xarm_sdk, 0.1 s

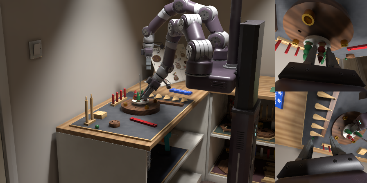R 509 -229 232, 0 0 -100, -44 90 0, 56. L 447 -36 95, 52 31 -80, -51 86 0, 34. Base. Camera -410 1840 728, 42 -87 -28, -90 -43 0
right.set_servo_cartesian([508.8, -229.3, 231.9, 179.9, 0.0, -153.9])
right.set_gripper_position(506)
left.set_servo_cartesian([447.5, -36.1, 95.2, 180.0, 36.9, -149.3])
left.set_gripper_position(303)
base.move(0.0, 0.0, 0.0)

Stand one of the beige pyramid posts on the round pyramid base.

right.set_servo_cartesian([508.6, -229.2, 232.0, 179.9, 0.0, -153.9])
left.set_servo_cartesian([447.4, -36.0, 113.5, 180.0, 36.9, -149.3])
base.move(0.0, 0.1, 0.0)
